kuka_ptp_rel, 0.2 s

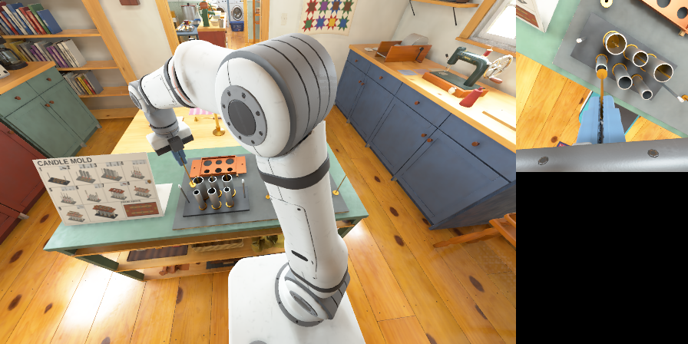R joints -42 17 95 0 67 8, 438 343 324, 1 0 -100, 56 -83 0, 3. Torso joints 511. Base. Head -7 49. Camera 1 141 739, 65 -8 -75, -12 -99 0

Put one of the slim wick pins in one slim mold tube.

PTP_REL {A1 -0.08, A2 0.50, A3 1.18, A4 0.16, A5 -1.52, A6 -0.05}
GRIP(0.2)
